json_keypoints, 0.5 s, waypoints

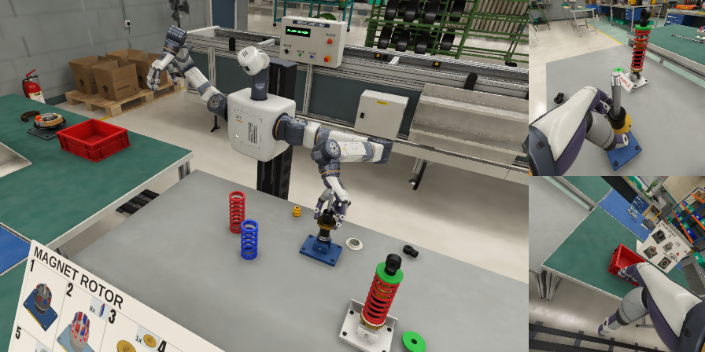R 286 -349 319, 0 0 -100, 100 0 0, 96, tips 15 -12 123, 21 106 124, 4 106 125, -13 107 122, -28 104 102. L 440 572 136, 56 -4 -82, -6 -100 1, 34, tips 16 -14 124, 15 -79 125, 6 -45 62, -10 -43 56, -22 -41 51. Base. Camera 1175 848 783, -68 -48 -55, -60 80 4
{"right": {"points": [286.3, -349.4, 438.8, 228.4, -349.3, 318.8, 344.4, -349.3, 318.9], "thumb": [14.9, -12.0, 123.1], "index": [21.1, 105.6, 124.2], "middle": [3.9, 106.3, 125.3], "ring": [-12.6, 106.7, 121.6], "little": [-28.1, 104.4, 102.2]}, "left": {"points": [372.2, 577.1, 234.9, 438.1, 545.1, 136.1, 441.6, 598.8, 135.7], "thumb": [15.7, -13.6, 124.3], "index": [15.3, -79.5, 125.3], "middle": [6.1, -45.4, 62.2], "ring": [-9.8, -42.7, 55.8], "little": [-21.6, -41.4, 51.0]}, "base": [0.0, 0.0, 0.000]}

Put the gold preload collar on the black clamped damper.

{"right": {"points": [286.1, -349.2, 438.9, 228.3, -349.2, 318.9, 344.3, -349.2, 319.0]}, "left": {"points": [372.3, 577.1, 191.6, 438.9, 552.6, 92.8, 441.4, 591.1, 92.5], "thumb": [16.7, -28.0, 122.4], "index": [16.5, -66.2, 123.5], "middle": [6.1, -45.4, 62.1], "ring": [-9.9, -42.9, 55.6], "little": [-20.9, -40.5, 51.7]}}
